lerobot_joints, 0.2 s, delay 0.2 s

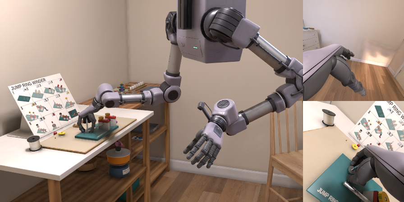R joints -2 11 94 -12 -63 39, 465 -396 40, -1 -1 -100, 84 -55 0, 31, tips 15 24 124, 23 70 125, 5 70 126, -11 40 66, -27 37 59. L joints -58 14 126 -68 -41 147, 243 363 164, 72 -6 -69, -24 -95 -17, 96, tips 15 12 123, 26 -105 124, 5 -106 125, -16 -106 122, -40 -102 103. Torso joints 622. Base. Camera 700 1389 619, -30 -92 -24, -95 31 -2
{"right_j1.pos": -1.5, "right_j2.pos": 11.0, "right_j3.pos": 94.2, "right_j4.pos": -11.9, "right_j5.pos": -62.9, "right_j6.pos": 38.7, "right_grip.pos": 33, "right_thumb_x.pos": 14.7, "right_thumb_y.pos": 23.7, "right_thumb_z.pos": 124.1, "right_index_x.pos": 22.5, "right_index_y.pos": 69.6, "right_index_z.pos": 125.2, "right_middle_x.pos": 5.0, "right_middle_y.pos": 70.4, "right_middle_z.pos": 125.6, "right_ring_x.pos": -11.3, "right_ring_y.pos": 39.9, "right_ring_z.pos": 65.6, "right_little_x.pos": -27.0, "right_little_y.pos": 37.4, "right_little_z.pos": 59.2, "left_j1.pos": -58.3, "left_j2.pos": 13.9, "left_j3.pos": 125.7, "left_j4.pos": -67.9, "left_j5.pos": -40.7, "left_j6.pos": 147.3, "left_grip.pos": 100, "left_thumb_x.pos": 15.0, "left_thumb_y.pos": 12.0, "left_thumb_z.pos": 123.1, "left_index_x.pos": 25.9, "left_index_y.pos": -105.4, "left_index_z.pos": 124.4, "left_middle_x.pos": 5.0, "left_middle_y.pos": -106.2, "left_middle_z.pos": 125.3, "left_ring_x.pos": -16.1, "left_ring_y.pos": -106.4, "left_ring_z.pos": 121.7, "left_little_x.pos": -39.7, "left_little_y.pos": -102.0, "left_little_z.pos": 103.2, "t1.pos": 622.3, "forward.pos": 0.0, "left.pos": 0.0, "turn_left.pos": 0.0}

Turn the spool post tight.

{"right_j1.pos": -2.6, "right_j2.pos": 13.7, "right_j3.pos": 95.8, "right_j4.pos": -4.4, "right_j5.pos": -60.1, "right_j6.pos": 30.2, "right_grip.pos": 33, "right_thumb_x.pos": 14.9, "right_thumb_y.pos": 23.3, "right_thumb_z.pos": 124.1, "right_index_x.pos": 22.9, "right_index_y.pos": 69.0, "right_index_z.pos": 125.2, "right_middle_x.pos": 5.0, "right_middle_y.pos": 70.8, "right_middle_z.pos": 125.7, "right_ring_x.pos": -11.3, "right_ring_y.pos": 39.9, "right_ring_z.pos": 66.0, "right_little_x.pos": -27.4, "right_little_y.pos": 37.2, "right_little_z.pos": 58.4, "left_j1.pos": -58.2, "left_j2.pos": 13.6, "left_j3.pos": 125.6, "left_j4.pos": -68.1, "left_j5.pos": -40.6, "left_j6.pos": 147.3, "left_grip.pos": 100, "left_thumb_x.pos": 15.0, "left_thumb_y.pos": 11.9, "left_thumb_z.pos": 123.1, "left_index_x.pos": 25.9, "left_index_y.pos": -105.4, "left_index_z.pos": 124.4, "left_middle_x.pos": 5.0, "left_middle_y.pos": -106.2, "left_middle_z.pos": 125.3, "left_ring_x.pos": -16.1, "left_ring_y.pos": -106.4, "left_ring_z.pos": 121.7, "left_little_x.pos": -39.7, "left_little_y.pos": -102.0, "left_little_z.pos": 103.2, "t1.pos": 622.3, "forward.pos": -0.1, "left.pos": 0.0, "turn_left.pos": 0.0}
